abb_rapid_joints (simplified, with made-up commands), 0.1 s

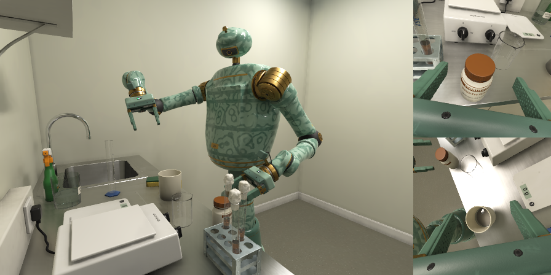R joints 71 23 -55 93 -127 111 -48, 456 -24 328, -8 50 -86, 96 -20 -20, 82. L joints -46 4 24 130 -119 43 -72, 273 308 117, 87 -25 -42, -28 -96 0, 100. Torso joints 511. Camera 697 823 406, -52 -84 -15, -85 53 0
T_ROB_R: MoveAbsJ [70.5,23.0,-55.3,92.6,-127.1,111.0,-48.0], v10, fine, tool0;
T_ROB_R: g_MoveTo 81.9;
T_ROB_L: MoveAbsJ [-45.8,3.8,24.0,129.7,-118.6,43.1,-72.2], v10, fine, tool0;
T_ROB_L: g_MoveTo 100.0;
Set_torso [511.1];

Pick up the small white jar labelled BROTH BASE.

T_ROB_R: MoveAbsJ [74.4,20.8,-59.8,90.6,-130.7,115.2,-45.8], v200, fine, tool0;
T_ROB_L: MoveAbsJ [-45.9,3.7,23.9,129.8,-118.8,43.2,-72.0], v20, fine, tool0;
